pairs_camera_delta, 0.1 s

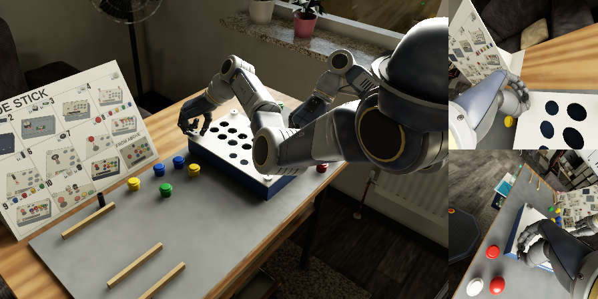R 225 -10 1042, -2 78 63, -77 38 -50, 15, tips 14 32 123, 24 61 125, 6 62 124, -10 40 63, -21 39 57. L -80 -52 1088, -1 79 62, 98 12 -13, 16, tips 15 -32 123, 24 -62 124, 5 -62 124, -10 -40 63, -21 -39 57. Base. Camera 715, 2 -78 -62

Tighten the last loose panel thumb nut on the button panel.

R: position x=+0 y=+0 z=-1 rotation rx=-0.4 ry=+21.2 rz=+16.8 grip=-15 thumb thumb_x=+5 thumb_y=+25 thumb_z=-10 index index_x=-3 index_y=-15 index_z=-6 middle middle_x=+0 middle_y=-14 middle_z=-6 ring ring_x=+0 ring_y=+0 ring_z=-3 little little_x=+1 little_y=+1 little_z=-2 | L: position x=+1 y=-2 z=-3 rotation rx=-0.4 ry=+21.5 rz=+17.0 grip=-15 thumb thumb_x=+3 thumb_y=-24 thumb_z=-9 index index_x=-2 index_y=+10 index_z=-3 middle middle_x=+0 middle_y=+11 middle_z=-5 ring ring_x=+0 ring_y=+0 ring_z=-3 little little_x=+1 little_y=-1 little_z=-2 | base forward=+0 left=+0 turn_left=+0.0
